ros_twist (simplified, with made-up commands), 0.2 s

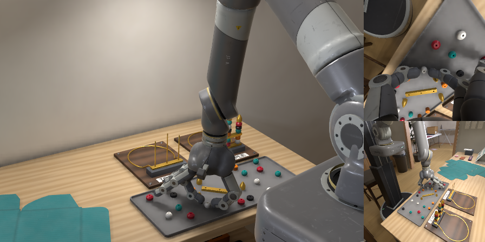R 518 -94 16, 4 2 -100, 89 46 5, 17, tips 0 -22 157, 30 125 157, 0 19 160, -30 125 157. Camera -307 724 782, 68 -60 -42, -65 -76 3

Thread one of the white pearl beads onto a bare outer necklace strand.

twist: {linear: {x: 0.002, y: -0.001, z: -0.009}, angular: {x: 0.00, y: 0.00, z: 0.00}}
gripper: {position: 0.017}
thumb: {thumb_x: 0.000, thumb_y: 0.000, thumb_z: 0.000}
index: {index_x: 0.000, index_y: 0.000, index_z: 0.000}
middle: {middle_x: 0.000, middle_y: 0.000, middle_z: 0.000}
ring: {ring_x: 0.000, ring_y: 0.000, ring_z: 0.000}
